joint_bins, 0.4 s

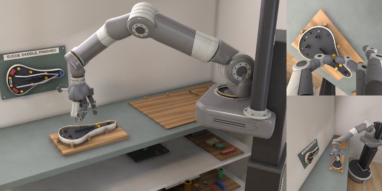R joints -34 58 -36 78 20 66 47, 700 128 91, -1 0 -100, 23 -97 0, 4, tips 0 -16 158, 30 95 176, 0 11 160, -30 95 176. Torso joints 862. Base. Camera -241 1350 803, 42 -83 -37, -89 -46 -1

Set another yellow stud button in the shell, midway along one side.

128 132 129 125 130 126 130 0 128 128 128 128 128 128 128 128 128 128 128 128 128 128 128 128
